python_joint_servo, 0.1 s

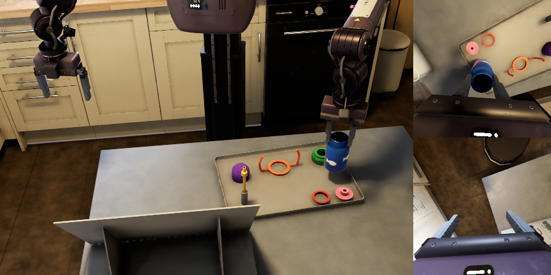R joints -43 137 38 91 -73 32 128, 520 -329 282, 0 0 -100, 0 100 0, 110. L joints 114 66 -127 94 -75 8 104, 472 411 153, 1 0 -100, -21 -98 0, 47. Torso joints 779. Base. Camera 1483 274 974, -75 -17 -63, -18 98 -5
right.servo_j([-0.758, 2.395, 0.670, 1.591, -1.278, 0.556, 2.233])
right.gripper.move(0.110)
left.servo_j([1.998, 1.155, -2.208, 1.640, -1.309, 0.146, 1.814])
left.gripper.move(0.047)
torso.move(0.779)
base.move(0.000, 0.000, 0.000)

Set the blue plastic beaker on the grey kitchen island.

right.servo_j([-0.760, 2.396, 0.670, 1.588, -1.278, 0.557, 2.232])
left.servo_j([2.027, 1.118, -2.166, 1.678, -1.373, 0.172, 1.837])
left.gripper.move(0.037)
